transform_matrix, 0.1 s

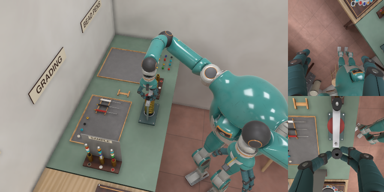R 384 -357 237, 0 0 -100, -75 66 0, 19, tips 0 -18 144, 12 18 146, -12 18 146. L 431 218 444, 0 0 -100, 0 -100 0, 126, tips 0 75 145, 12 -74 147, -12 -74 147. Base. Camera 878 341 1222, -37 -55 -75, -84 54 2
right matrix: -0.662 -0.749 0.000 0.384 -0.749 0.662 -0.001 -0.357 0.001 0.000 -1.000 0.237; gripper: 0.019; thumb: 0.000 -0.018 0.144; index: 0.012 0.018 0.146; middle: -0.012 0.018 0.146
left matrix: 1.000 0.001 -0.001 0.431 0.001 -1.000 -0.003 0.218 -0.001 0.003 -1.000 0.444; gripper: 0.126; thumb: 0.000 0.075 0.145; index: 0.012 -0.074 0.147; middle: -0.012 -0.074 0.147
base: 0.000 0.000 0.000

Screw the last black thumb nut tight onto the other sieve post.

right matrix: -0.663 -0.749 0.000 0.382 -0.749 0.663 -0.001 -0.361 0.001 -0.001 -1.000 0.227; gripper: 0.004; thumb: 0.000 -0.008 0.141; index: 0.012 0.009 0.143; middle: -0.012 0.008 0.143
